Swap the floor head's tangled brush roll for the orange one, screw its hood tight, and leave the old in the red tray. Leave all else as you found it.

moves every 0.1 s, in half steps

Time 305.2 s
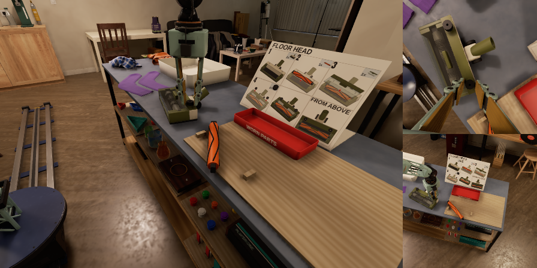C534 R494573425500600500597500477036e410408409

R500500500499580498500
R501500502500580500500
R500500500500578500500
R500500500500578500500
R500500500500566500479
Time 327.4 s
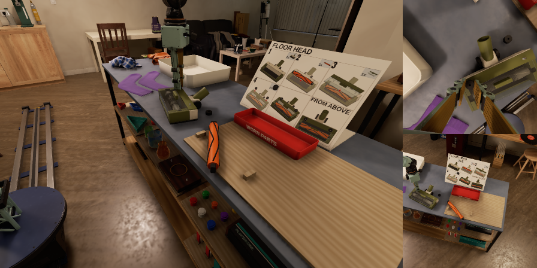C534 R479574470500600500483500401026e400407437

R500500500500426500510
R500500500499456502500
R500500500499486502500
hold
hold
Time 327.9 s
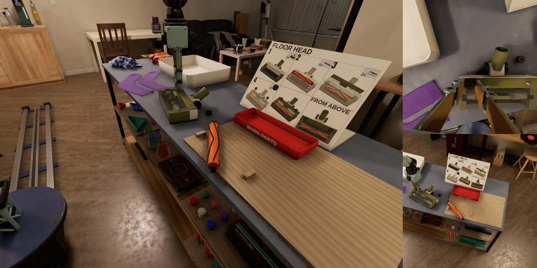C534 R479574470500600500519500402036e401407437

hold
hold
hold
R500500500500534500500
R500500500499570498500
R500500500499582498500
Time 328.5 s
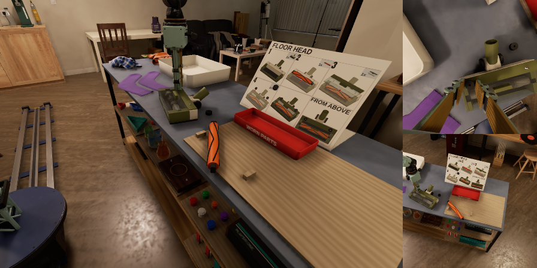C534 R479574470500600500484500401036e401407437

R500500500500580500500
R500500500500580500500
R500500500500580500500
R500500500500578500500
R502500499500580500500
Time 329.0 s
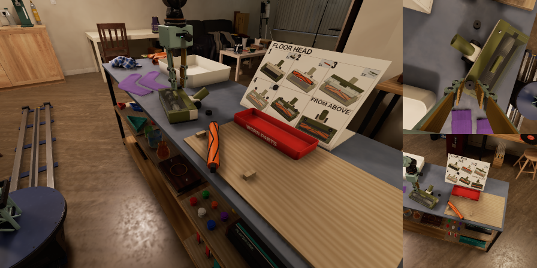C534 R479574469500600500420500440036e401407437

R500500500500580500500
R500500500500580500500
R500500500500578500500
R500500500500578500500
R500500500500580500500
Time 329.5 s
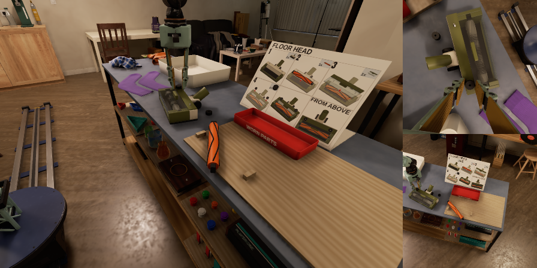C534 R479574469500600500401500514036e401407437

R500500500500580500500
R500500500500580500500
R500500500500580500500
R501500502500580500500
R500500500500580500500
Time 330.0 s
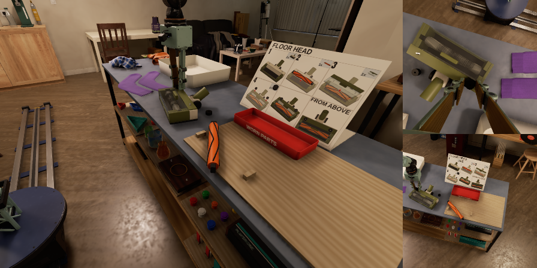C534 R479574470500600500439500579036e401407437

R500500500500580500500
R500500500500578500500
R500500500500580500500
R500500500500580500500
R500500500500578500500
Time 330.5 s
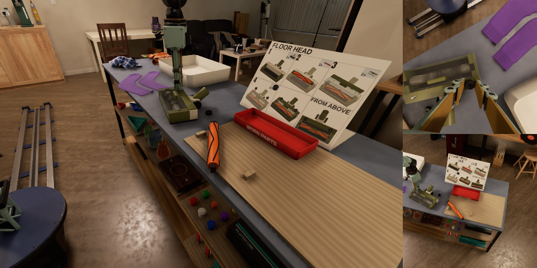C534 R479574469500600500512500599036e401407437

R500500500500578500500
R500500500500580500500
R500500500500580500500
R500500500500580500500
R500500500500580500500
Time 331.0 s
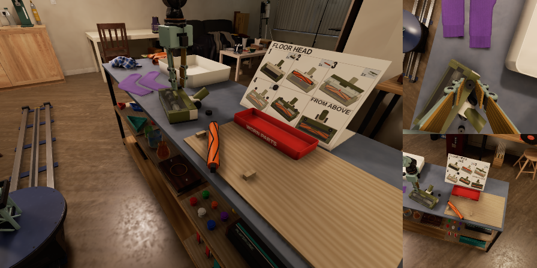C534 R479574469500600500578500562036e401407437

R500500500500580500500
R500500500500580500500
R500500500500578500500
R500500500500578500500
R500500500500580500500
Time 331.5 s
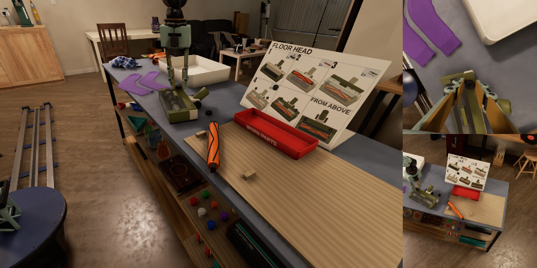C534 R479574469500600500600500490036e401407437

R500500500500580500500
R500500500500580500500
R498500501500578500500
R498500501500578500500
R500500500500564500480
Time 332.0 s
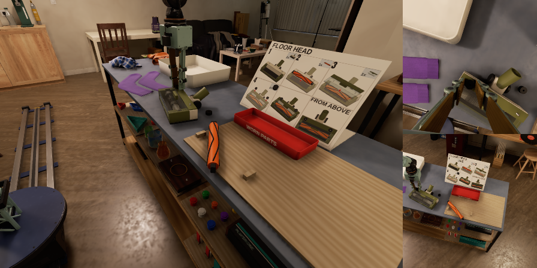C534 R479574470500600500565500424036e401407437

R502500499500536500500
R500500500500514500500
hold
R500500500
hold
hold
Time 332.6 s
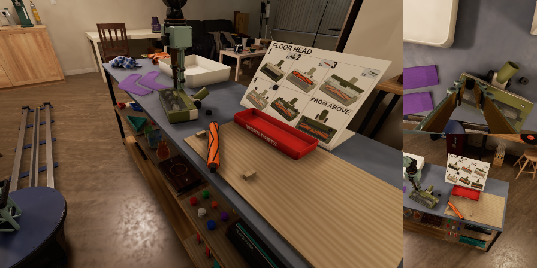C534 R479574470500600500557500418026e401407437

hold
hold
R500500500500466500500
R500500500500432500500
R500500500500420500500
R500500500500420500500
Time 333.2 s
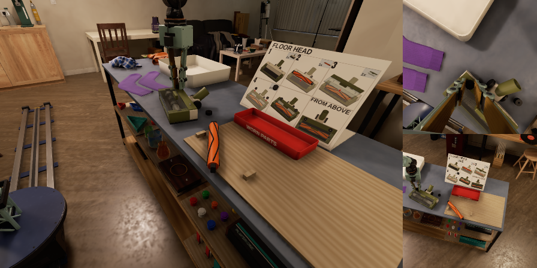C534 R479574470500600500589500455026e401407437

R500500500500420500500
R500500500500422500500
R500500500500420500500
R500500500500420500500
R500500500500420500500
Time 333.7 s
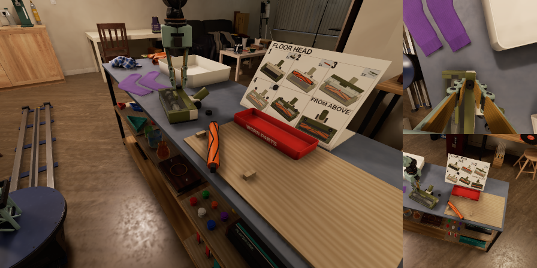C534 R479574470500600500595500530026e401407437

R500500500500420500500
R500500500500422500500
R500500500500422500500
R500500500500420500500
R500500500500420500500
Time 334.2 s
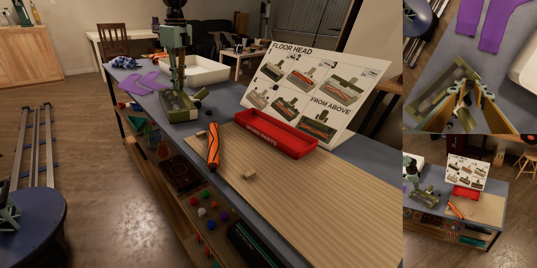C534 R479574470500600500548500588026e401407437

R500500500502420499500
R500500500502420499500
R500500500500420500500
R500500500500420500500
R500500500500422500500
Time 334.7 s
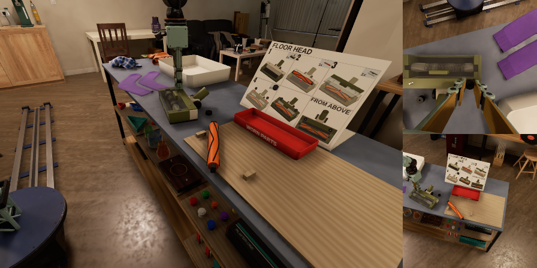C534 R479574470500600500472500596026e401407437

R500500500500420500500
R500500500500420500500
R500500500500422500500
R500500500500422500500
R500500500500420500500
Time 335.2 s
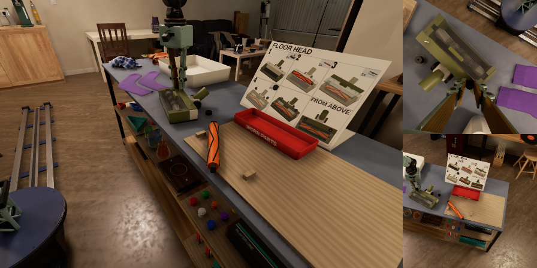C534 R479574470500600500413500550026e400407437

R500500500502420499500
R500500500500420500500
R500500500500420500500
R500500500498420501500
R500500500500420500500
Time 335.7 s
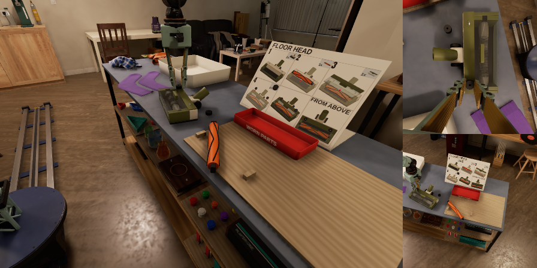C534 R479574470500600500403500474026e400407437

R500500500500420500500
R500500500500422500500
R500500500500422500500
R500500500500420500500
R500500500500420500500
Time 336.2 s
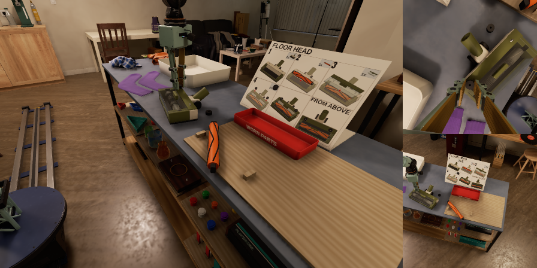C534 R479574470500600500449500414026e400407437

R500500500500420500500
R500500500500420500500
R500500500498420501500
R500500500500432500510
R500500500500462500500
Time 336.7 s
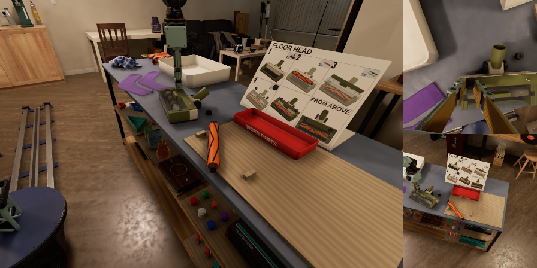C534 R479574469500600501516501401026e401407437

hold
hold
hold
hold
R500500500500534500500
R500500500500568500500
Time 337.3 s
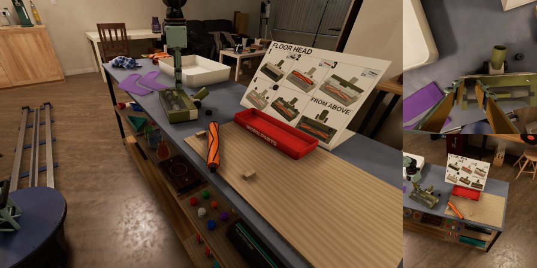C534 R479574470500600500507500400036e401407437

R500500500500580500500
R500500500500582500500
R500500500500580500500
R500500500500580500500
R500500500500580500500
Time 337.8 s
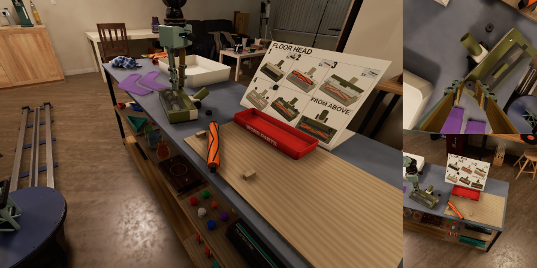C534 R479574470500600500435500424036e400407437

R500500500500580500500
R500500500500580500500
R500500500500578500500
R500500500500578500500
R500500500500580500500
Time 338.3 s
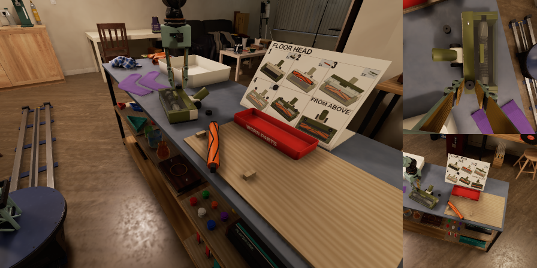C534 R479574469500600500400500491036e400407437

R500500500500580500500
R501500502500580500500
R501500502500580500500
R500500500500580500500
R500500500500578500500
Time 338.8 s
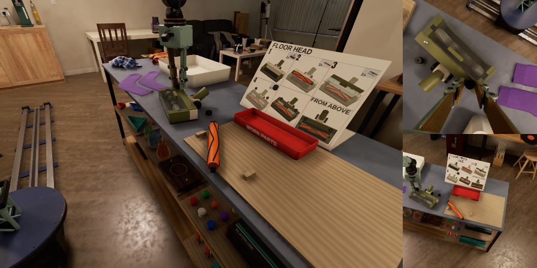C534 R479574470500600500423500564036e400407437

R500500500501578502500
R500500500501578502500
R500500500500580500500
R500500500500580500500
R500500500500580500500
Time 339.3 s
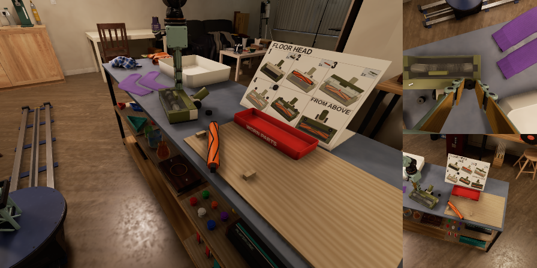C534 R479573470500600500489500599036e400407437

R500500500500580500500
R500500500500578500500
R500500500500578500500
R500500500500580500500
R500500500500580500500
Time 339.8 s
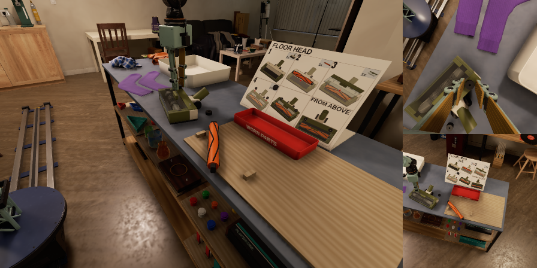C534 R479574470500600500562500579036e400407437

R500500500500580500500
R500500500500578500500
R500500500500578500500
R500500500500580500500
R500500500500580500500
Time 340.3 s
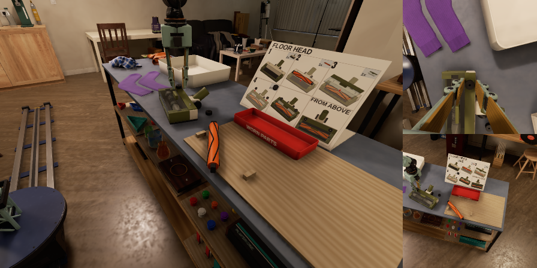C534 R479574470500600500599500513036e401407437

R500500500500578500500
R500500500500578500500
R500500500500580500500
R500500500500578500500
R500500500500578500500
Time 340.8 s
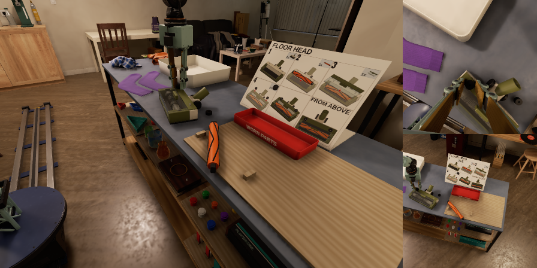C534 R479574470500600500580500440036e401407437

R500500500500566500480
R500500500500538500500
R500500500500512500500
R500500500500502500500
hold
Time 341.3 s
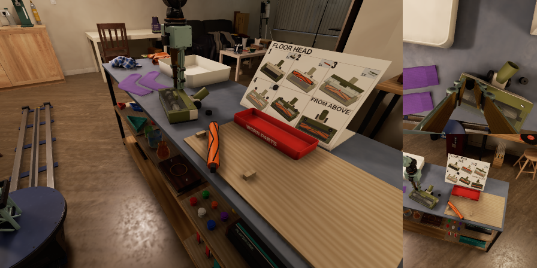C534 R479574470500600500556500417027e401407437

hold
hold
hold
R500500500500466500500
R500500500500430500500
R500500500500420500500
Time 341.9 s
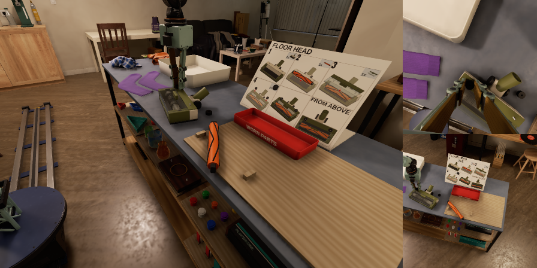C534 R479574470500600500581500441026e401407437

R500500500500420500500
R500500500500420500500
R500500500500422500500
R500500500500422500500
R500500500500420500500
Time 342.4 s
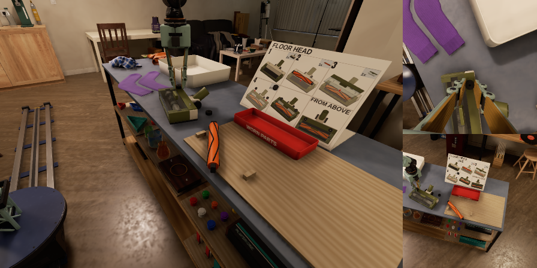C534 R479573470500600500599500514026e400407437

R500500500500420500500
R500500500500420500500
R500500500500420500500
R500500500500420500500
R500500500500422500500
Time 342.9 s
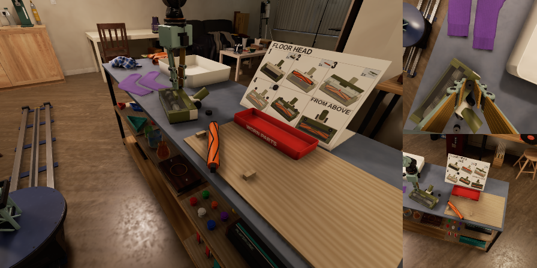C534 R479573470500600500561500580026e400407437

R500500500500420500500
R500500500500420500500
R500500500500420500500
R500500500500420500500
R500500500500420500500
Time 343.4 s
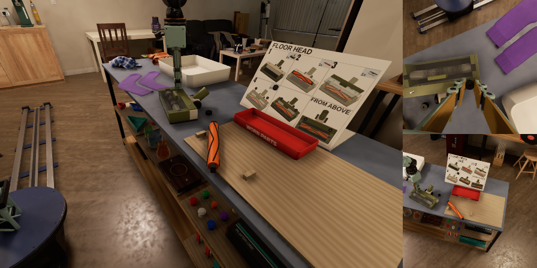C534 R479573470500600500487500599026e400407437

R500500500500422500500
R500500500500422500500
R500500500500420500500
R500500500500420500500
R500500500500420500500
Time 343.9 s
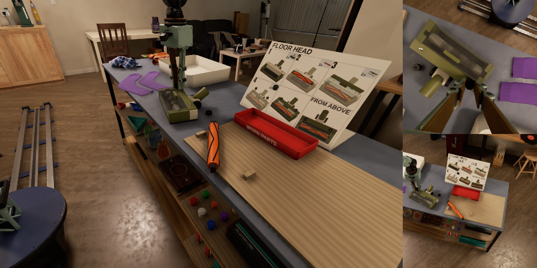C534 R479573469500600500421500562026e401407437

R500500500500420500500
R501500502500422500500
R501500502500420500500
R500500500500420500500
R500500500500422500500
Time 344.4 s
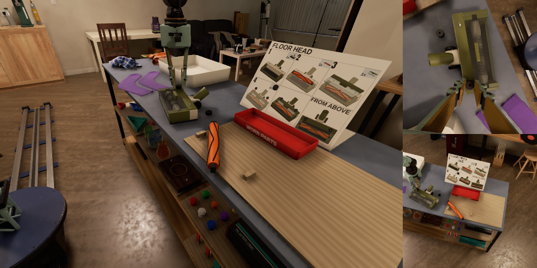C534 R479573469500600500401500490026e401407437

R500500500500420500500
R500500500500420500500
R500500500502420499500
R500500500500420500500
R500500500500420500500
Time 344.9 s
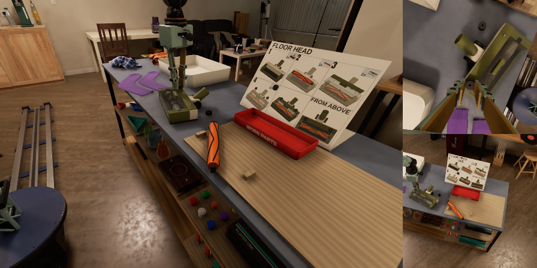C534 R479573469500600500436500423026e401407437

R498500501500422500500
R498500501500420500500
R498500501500420500500
R500500500500420500500
R500500500500430500510
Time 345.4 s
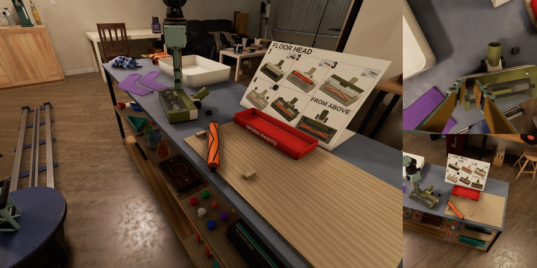C534 R479573470500600500508500400026e400407437

R500500500500462500500
hold
hold
hold
hold
R500500500500534500500
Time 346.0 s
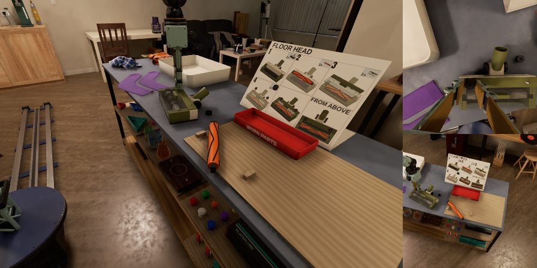C534 R479573470500600500514500401036e400407437

R500500500500568500500
R500500500500580500500
R500500500500580500500
R500500500500580500500
R500500500500580500500
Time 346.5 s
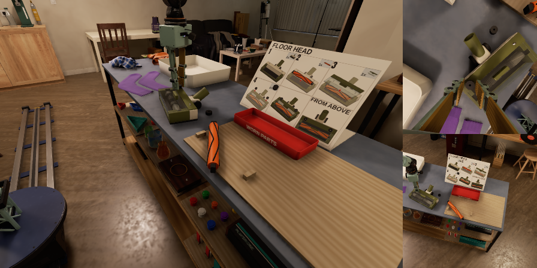C534 R479573470500600500442500419036e400407437

R498500501500580500500
R498500501500580500500
R500500500500578500500
R502500499500578500500
R500500500500580500500
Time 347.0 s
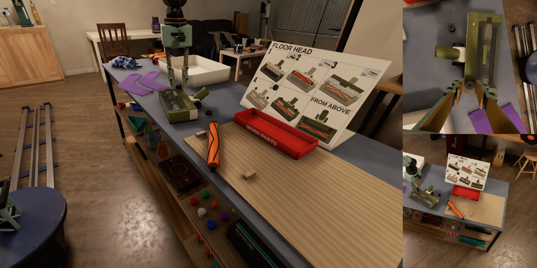C534 R479573470500600500401500483036e400407437

R500500500500580500500
R500500500500578500500
R500500500500580500500
R500500500500580500500
R500500500500578500500
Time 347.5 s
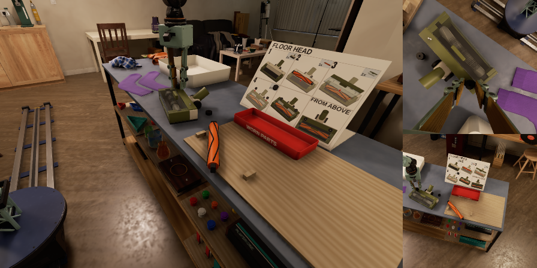C534 R479573470500600500418500557036e400407437

R500500500500578500500
R500500500500580500500
R500500500500580500500
R500500500500580500500
R500500500500580500500
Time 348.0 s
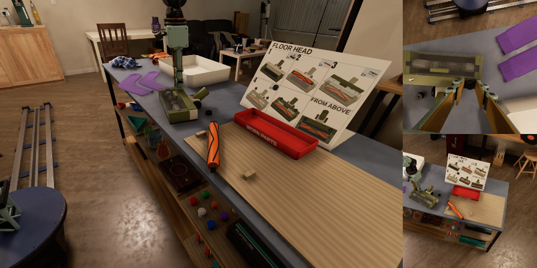C534 R479573469500600500481500598036e400407437

R500500500500578500500
R500500500500578500500
R500500500500580500500
R500500500500580500500
R500500500500580500500
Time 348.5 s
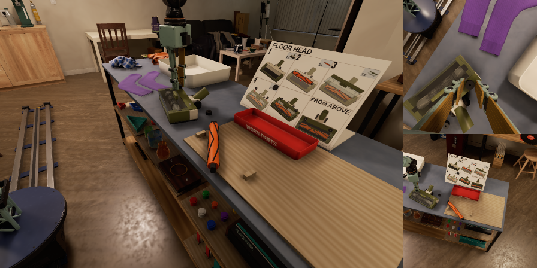C534 R479573469500600500555500584036e400407437

R500500500500580500500
R501500502500578500500
R500500500500578500500
R500500500500578500500
R500500500500580500500
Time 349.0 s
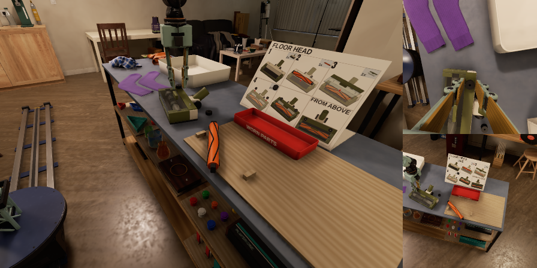C534 R479573470500600500598500522036e400407437

R500500500500580500500
R500500500500580500500
R500500500500580500500
R500500500500580500500
R500500500500578500500
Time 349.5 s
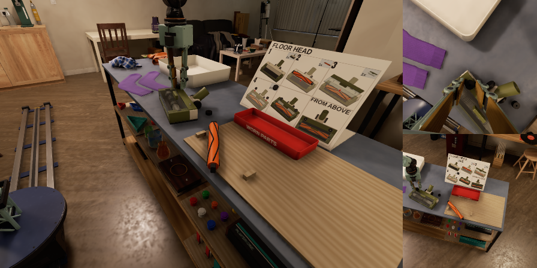C534 R479573470500600500585500447036e400407437

R500500500500576500500
R500500500500564500479
R500500500500538500500
R500500500500514500500
hold
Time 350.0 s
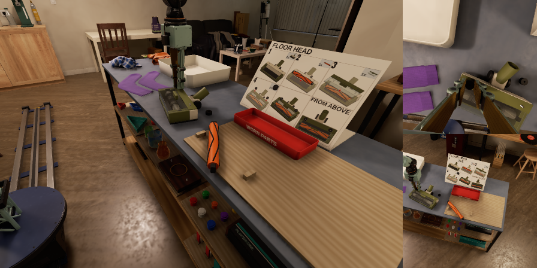C534 R479573470500600500557500418025e401407437

R500500500500500500500
hold
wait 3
R500500500500466500500
R500500500500430500500
R500500500500420500500
